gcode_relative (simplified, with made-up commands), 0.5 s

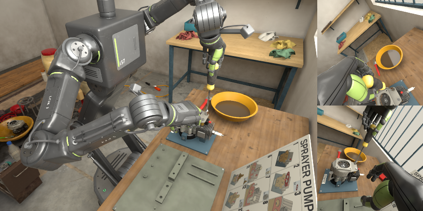R 435 -183 1041, -2 34 -94, 49 82 29, 46, tips 15 16 124, 24 77 126, 6 77 125, -10 40 66, -21 39 59. L 458 11 1149, -1 1 -100, -1 -100 -1, 28, tips 15 -23 124, 21 -66 125, 4 -66 126, -12 -65 122, -28 -66 109. Base. Camera 604 -639 1476, -40 70 -60, 87 48 -2

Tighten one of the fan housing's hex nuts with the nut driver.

T1 G91 G1 X0.0 Y0.0 Z0.0 A0.0 B0.0 C0.0 S46.6
T2 G91 G1 X0.0 Y0.0 Z0.0 A0.0 B0.0 C0.0 S9.8
T2 M100 (thumb) 1.9 -18.4 -4.7
T2 M100 (index) -0.9 10.3 -2.6
T2 M100 (middle) -0.1 2.2 -1.8
T2 M100 (ring) 0.0 3.5 0.1
T2 M100 (little) -0.2 2.3 0.0
